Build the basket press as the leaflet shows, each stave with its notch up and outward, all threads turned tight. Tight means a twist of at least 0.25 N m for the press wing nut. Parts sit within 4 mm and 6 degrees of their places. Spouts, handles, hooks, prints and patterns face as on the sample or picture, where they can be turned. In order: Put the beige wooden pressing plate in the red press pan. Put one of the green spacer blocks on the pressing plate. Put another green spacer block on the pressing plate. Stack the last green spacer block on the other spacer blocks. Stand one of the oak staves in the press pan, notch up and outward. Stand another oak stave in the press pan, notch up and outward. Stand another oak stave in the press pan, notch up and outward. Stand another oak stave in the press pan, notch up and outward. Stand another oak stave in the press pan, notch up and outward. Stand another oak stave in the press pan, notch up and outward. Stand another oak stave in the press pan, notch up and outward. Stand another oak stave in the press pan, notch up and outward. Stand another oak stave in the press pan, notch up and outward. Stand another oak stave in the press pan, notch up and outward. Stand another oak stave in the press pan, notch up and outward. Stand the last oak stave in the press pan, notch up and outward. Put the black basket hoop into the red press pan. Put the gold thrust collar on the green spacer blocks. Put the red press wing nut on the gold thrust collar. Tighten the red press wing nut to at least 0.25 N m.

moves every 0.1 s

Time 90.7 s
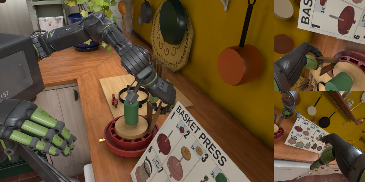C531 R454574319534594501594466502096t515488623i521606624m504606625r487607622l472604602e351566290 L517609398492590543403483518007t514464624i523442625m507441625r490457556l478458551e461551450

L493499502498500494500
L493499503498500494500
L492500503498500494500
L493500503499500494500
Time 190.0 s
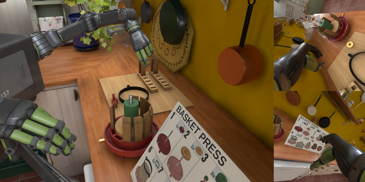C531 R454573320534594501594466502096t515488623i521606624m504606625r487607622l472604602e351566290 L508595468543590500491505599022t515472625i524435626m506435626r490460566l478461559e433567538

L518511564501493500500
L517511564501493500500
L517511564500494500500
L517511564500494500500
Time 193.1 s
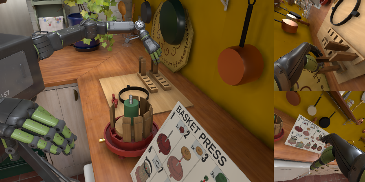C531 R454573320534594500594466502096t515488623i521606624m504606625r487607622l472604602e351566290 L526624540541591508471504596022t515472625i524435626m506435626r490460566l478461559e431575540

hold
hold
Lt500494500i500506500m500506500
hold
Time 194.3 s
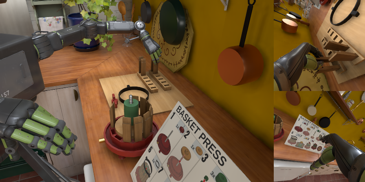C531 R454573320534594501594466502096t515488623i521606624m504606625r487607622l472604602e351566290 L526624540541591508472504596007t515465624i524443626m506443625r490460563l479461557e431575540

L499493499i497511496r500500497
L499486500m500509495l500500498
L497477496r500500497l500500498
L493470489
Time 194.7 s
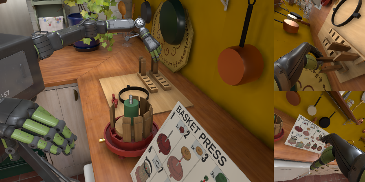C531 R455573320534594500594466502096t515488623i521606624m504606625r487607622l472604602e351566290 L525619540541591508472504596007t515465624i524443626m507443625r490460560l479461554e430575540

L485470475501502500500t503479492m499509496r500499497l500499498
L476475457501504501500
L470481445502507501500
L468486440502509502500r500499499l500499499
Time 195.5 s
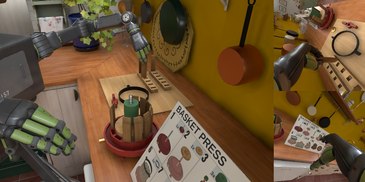C531 R454573320534594501594466502096t515488623i521606624m504606625r487607622l472604602e351566290 L505605497539592506492497600006t515465624i524443626m506443625r490458557l478459551e420576545

L467490439503512503500
Re500500501 L467491439503511502500e516486491
L467491440503511501500
L467489441503511501500
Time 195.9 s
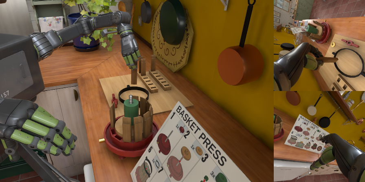C531 R454574320534594501594466502096t515488623i521606624m504606625r487607622l472604602e351566290 L493601470538592505509492599006t515465624i524443626m506443625r490458556l478458551e427571542

L466491440504511502500
L467491440503511501500
L467491440503512501500e531473467
L467490440503512501500e530469462
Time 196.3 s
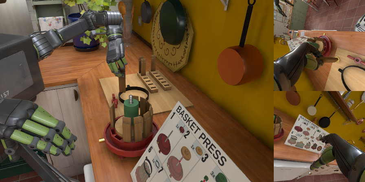C531 R454573320534594501594466502096t515488623i521606624m504606625r487607622l472604602e351566290 L480598444536593504525486596006t515465624i524443626m506443625r490458556l478458551e440561531

L467490441503511500500e529470456
L467491441503511500500e527471450
L467491441504512500500e524472444
L467490441504511500500e520474439
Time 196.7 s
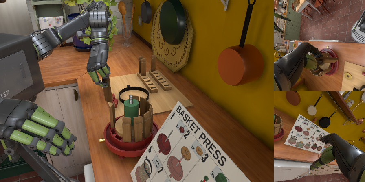C531 R454574319534594501594466502096t515488623i521606624m504606625r487607622l472604602e351566290 L467595417537593504541480589006t515465624i524443626m506443625r490458556l478458551e453548510

L467490441503511499500e515477436
L467491441503512499500e509479434
L473494441503511499500e505486432
L481500439503511499500e502494431
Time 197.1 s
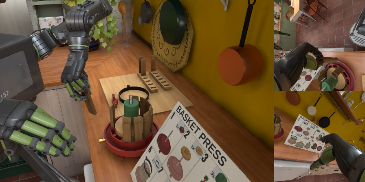C531 R454574319534594501594466502096t515488623i521606624m504606625r487607622l472604602e351566290 L455591391538592504555474580006t515465624i524443626m506443625r490458556l478458551e458539481

L502510452502510499500
L531523477501507499500
L548529498500504499500
L546526507e510522502
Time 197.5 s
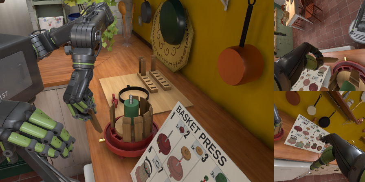C531 R454574319534594501594466502096t515488623i521606624m504606625r487607622l472604602e351566290 L465600377539592502563471572006t515465624i524443626m506443625r490458556l478458551e463547467

L534518507e506515501
L522511505
L511506502
L504502501
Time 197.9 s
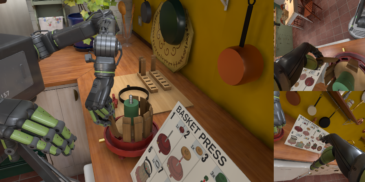C531 R454574319534594501594466502096t515488623i521606624m504606625r487607622l472604602e351566290 L476606380539592502563472572006t515465624i524443626m506443625r490458556l478458551e465552468

hold
hold
hold
hold
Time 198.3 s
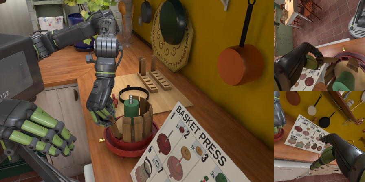C531 R454574319534594501594466502096t515488623i521606624m504606625r487607622l472604602e351566290 L476606380540592502563472572006t515465624i524443626m506443625r490458556l478458551e465552469

hold
L499498503
hold
hold
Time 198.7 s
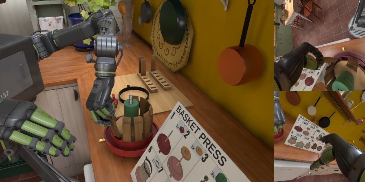C531 R454574319534594501594466502096t515488623i521606624m504606625r487607622l472604602e351566290 L476606380540592502563472572006t515465624i524443626m506443625r490458556l478458551e465552469

hold
L500500502
L501502503501499501500
L501503504502498501500
L501503504502498500500
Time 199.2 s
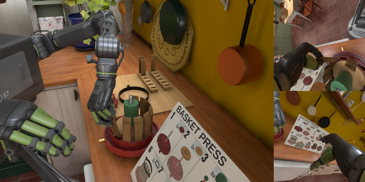C531 R454574319534594501594466502096t515488623i521606624m504606625r487607622l472604602e351566290 L477607381539592504562471573006t515465624i524443626m506443625r490458556l478458551e465552469

L501503504501498500500
L501503503501499500500
L500503502
L500502500499501499500
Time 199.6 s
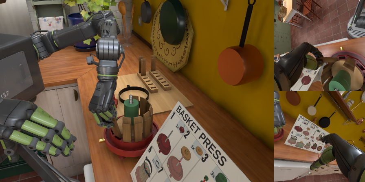C531 R454574319534594501594466502096t515488623i521606624m504606625r487607622l472604602e351566290 L478609381539592505561470573006t515465624i524443626m506443625r490458556l478458551e465553469

L500501500497501498500
L498499503496501497500
L496499505496502496500
L495499506496502495500
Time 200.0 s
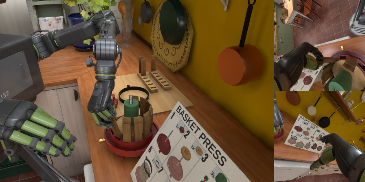C531 R454574319534594501594466502096t515488623i521606624m504606625r487607622l472604602e351566290 L477609382544590500561471573006t515465624i524443626m506443625r490458556l478458551e465553472

L494500506496502495500
L494500506496502496500
L495499503
L496499501498501501500
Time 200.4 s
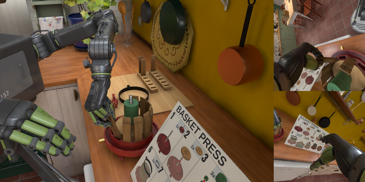C531 R454573319534594501594466502096t515488623i521606624m504606625r487607622l472604602e351566290 L475610383548588495561470573006t515465624i524443626m506443625r490458556l478458551e465552476

L499499502496500503500e501503506
L502499505495500504500
L504498507495500504500
L504499507495500505500
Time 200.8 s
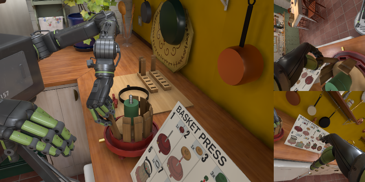C531 R454574319534594501594466502096t515488623i521606624m504606625r487607622l472604602e351566290 L476609384543590489563480575006t515465624i524443626m506443625r490458556l478458551e465555480

L504499507495500505500
L504499507495500505500t504480493r500499500
L504499507495500504500
L503500506496500504500
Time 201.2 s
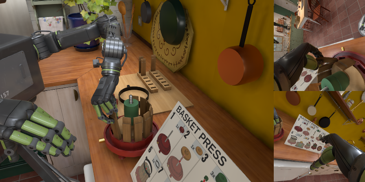C531 R454574319534594501594466502096t515488623i521606624m504606625r487607622l472604602e351566290 L478610386537591482564489576006t515465624i524443626m506443625r490457556l478458551e466559485

L503500506496500504500
L504501506496500504500
L503501506496500503500
L503501506496500503500
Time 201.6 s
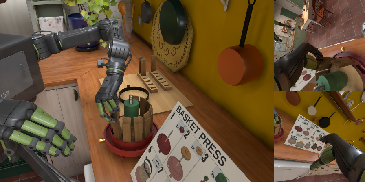C531 R454574319534594501594466502096t515488623i521606624m504606625r487607622l472604602e351566290 L479610388532592476565497576006t515465624i524443626m506443625r490457556l478458551e466564489

L503501506496500504500
L503502505497500503500
L502504504
L501504504499500501500
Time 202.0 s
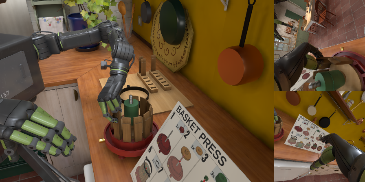C531 R454574319534594501594466502096t515488623i521606624m504606625r487607622l472604602e351566290 L480612389529592473565502576007t515465624i524443626m506443625r490457556l478458551e466567492

L500505503
L500505502
L500505501
L499505501e500498499
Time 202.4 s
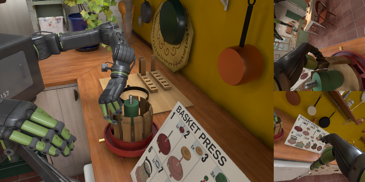C531 R454574319534594501594466502096t515488623i521606624m504606625r487607622l472604602e351566290 L480614389528592472565503576007t515465624i524443626m506443625r490457556l478458551e466569492

L499504502e500499500
L499501502
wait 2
Lt502487496i499507498m499506498
Lt500497499i500502499m500501499
Lt500501500i500498500m500499500
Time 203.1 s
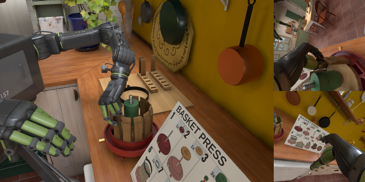C531 R454574319534594501594466502096t515488623i521606624m504606625r487607622l472604602e351566290 L480615390528592472565503576007t515465624i524443626m506443626r490457556l478458551e466569492

Lt500503500i500496500m500496500
Lt500506500i500492500m500493500r500500501l500500501
Lt500506500m500493500r500502503l500502504
Lt500503500i500496500m500496500r500503504l500501503
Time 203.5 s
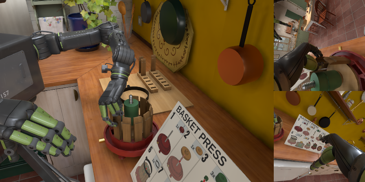C531 R454574319534594501594466502096t515488623i521606624m504606625r487607622l472604602e351566290 L480615390528592472565503576020t515471625i524435626m506436625r490458557l478459552e466569492

Lm500499500r500502507l501502505
Ll501500503
Lr500500504l500500503
L500497501i500501500r500500502l500500502
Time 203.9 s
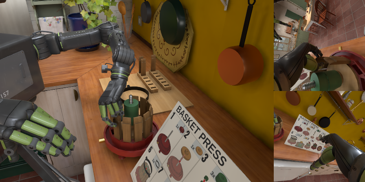C531 R454574319534594501594466502096t515488623i521606624m504606625r487607622l472604602e351566290 L480615390528592472565503576022t515472625i524434626m506435625r490460564l478460557e466569492

L500489501r500500502
L499478502
L500464503500499500500l501500501
L504455509500498500500e495479505
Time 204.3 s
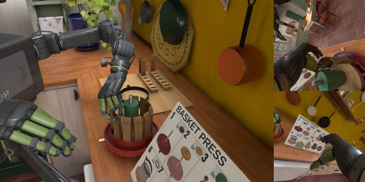C531 R454574319534594501594466502096t515488623i521606624m504606625r487607622l472604602e351566290 L480609390528592472565503576022t515472625i524435626m506435625r490460566l478460558e466565492

L513452522499495499500
L522458535499491499500l500501501
L530473546500489500500
L534488552500489500500e488501533
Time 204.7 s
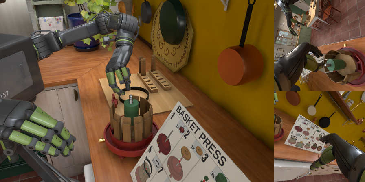C531 R454574319534594501594466502096t515488623i521606624m504606625r487607622l472604602e351566290 L487591400532591475557503582022t515472625i524435626m506435625r490460566l479461559e461560502

L535499554500489500500e486506535
L535505553499488500500e486508532
L534511552500488500500e487512528
L534513552500488499500e487511525
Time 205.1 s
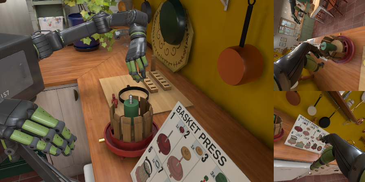C531 R454574319534594501594466502096t515488623i521606624m504606625r487607622l472604602e351566290 L502591424535591479542504591022t515472625i524435626m506435625r490460566l478461560e455563516

L534515552500488499500e488510521
L534516552500488499500e489510518
L534516552500489499500e490510515
L534516551500489499500
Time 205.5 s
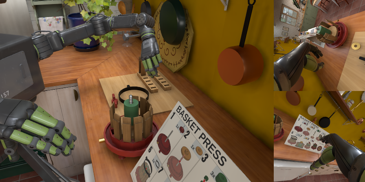C531 R454573320534594501594466502096t515488623i521606624m504606625r487607622l472604602e351566290 L518599450540591486524504597022t515472625i524435626m506435625r490460566l478461560e449568524

L534516551500488500500
L532516549500489500500
L528517544501491499500
L523516536501493499500e501503499
